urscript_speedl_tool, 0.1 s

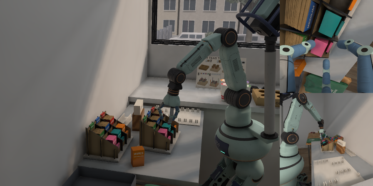R 161 590 1462, -13 99 5, 89 14 -43, 54, tips 0 -35 146, 30 17 146, -30 17 146. Base. Camera 750, 0 29 96, 100 -1 0

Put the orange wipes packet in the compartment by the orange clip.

speedl(in_tool([-0.292, -0.010, 0.007, -0.09, 0.10, 0.89]), a=5)
rq_move(157)
set_thumb([0.000, 0.000, 0.000])
set_index([0.000, 0.000, 0.000])
set_middle([0.000, 0.000, 0.000])
set_base([0.000, 0.000, 0.00])
